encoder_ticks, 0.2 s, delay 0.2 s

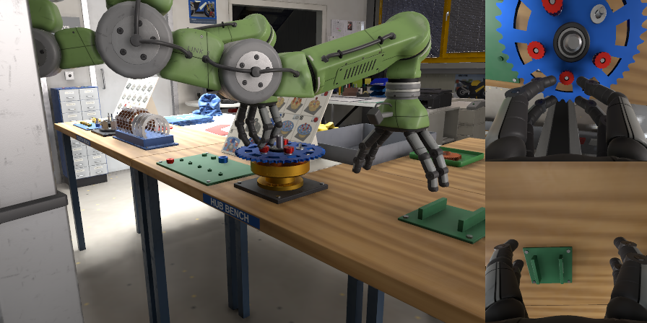R joints 28 -15 77 43 131 132 22, 459 -402 961, 0 0 -100, 16 99 0, 126, tips 19 -81 143, 18 80 143, -18 81 143, -18 -81 143. L joints -35 -12 97 14 41 -122 164, 449 -56 991, 1 0 -100, -4 -100 0, 30, tips 18 23 147, 18 -23 146, -18 -23 146, -18 23 147. Torso joints 791. Base. Camera -272 -695 1183, 70 67 -25, 69 -72 -3
2369,1882,2924,2533,3540,3554,2304,126,19,-81,143,18,80,143,-18,81,143,-18,-81,143,1653,1912,3146,2208,2520,665,3914,30,18,23,147,18,-23,146,-18,-23,146,-18,23,147,791,0,0,2048

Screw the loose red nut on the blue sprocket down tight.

2369,1882,2924,2533,3540,3554,2304,126,19,-81,143,18,81,142,-18,81,143,-18,-80,143,1652,1908,3135,2214,2511,681,3904,27,18,20,147,18,-20,147,-18,-21,146,-18,20,147,791,0,0,2048
